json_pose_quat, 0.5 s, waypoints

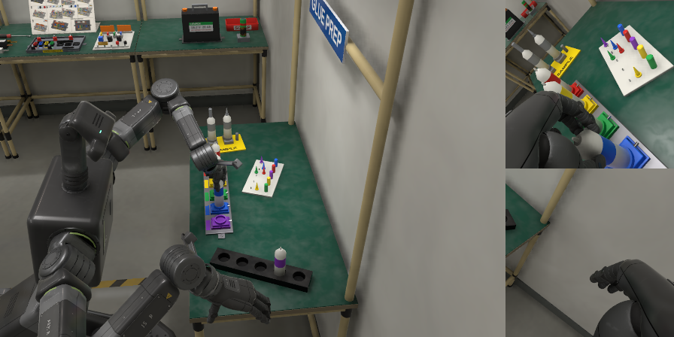R 451 -368 1022, 0 0 -100, 100 9 0, 96, tips 15 -12 123, 21 106 124, 4 106 125, -13 107 122, -28 104 102. L 434 281 872, -1 1 -100, -28 -96 -1, 24, tips 16 -30 123, 24 -67 125, 3 -69 124, -10 -40 63, -21 -39 56. Base. Camera 418 -1005 1898, 8 80 -60, 99 -11 0
{"right": {"position": [0.451, -0.368, 1.022], "rotation": [0.000, 0.674, 0.739, 0.000], "gripper": 0.096, "thumb": [0.015, -0.012, 0.123], "index": [0.021, 0.106, 0.124], "middle": [0.004, 0.106, 0.125], "ring": [-0.013, 0.107, 0.122], "little": [-0.028, 0.104, 0.102]}, "left": {"position": [0.434, 0.281, 0.872], "rotation": [0.005, -0.990, 0.139, 0.004], "gripper": 0.024, "thumb": [0.016, -0.030, 0.123], "index": [0.024, -0.067, 0.125], "middle": [0.003, -0.069, 0.124], "ring": [-0.010, -0.040, 0.063], "little": [-0.021, -0.039, 0.056]}, "base": [0.000, 0.000, 0.000]}

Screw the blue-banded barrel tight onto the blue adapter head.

{"right": {"position": [0.450, -0.368, 1.022]}, "left": {"position": [0.433, 0.281, 0.870], "rotation": [0.006, -0.853, 0.522, 0.003], "gripper": 0.009, "thumb": [0.016, -0.056, 0.113], "index": [0.022, -0.054, 0.121], "middle": [0.005, -0.053, 0.119], "ring": [-0.010, -0.040, 0.058], "little": [-0.021, -0.040, 0.053]}}
